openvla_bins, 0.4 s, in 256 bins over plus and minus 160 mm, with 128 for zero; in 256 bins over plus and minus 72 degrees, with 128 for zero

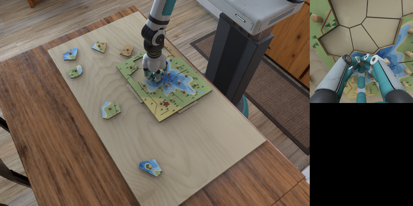R 0 -117 1096, 2 53 85, 82 47 -31, 7, tips 0 -12 146, 12 -4 147, 7 10 147, -7 9 147, -10 -4 147. Base. Camera 907, -1 -53 -85

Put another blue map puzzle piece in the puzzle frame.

128 128 129 128 128 128 18 128 121 130 138 125 133 133 137 132 122 136 133 118 125 132 128 128 128
